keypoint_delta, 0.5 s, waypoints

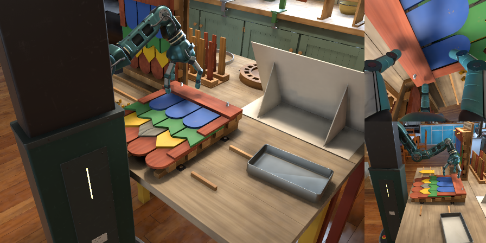R -3 515 1090, -3 100 -2, -99 -2 11, 113, tips 0 -65 153, 56 32 153, -56 32 153. Base. Camera 633, 1 53 85, 100 -1 0

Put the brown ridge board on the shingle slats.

R584508483501499481499500518t500500500i500500500m500500500 B500500500
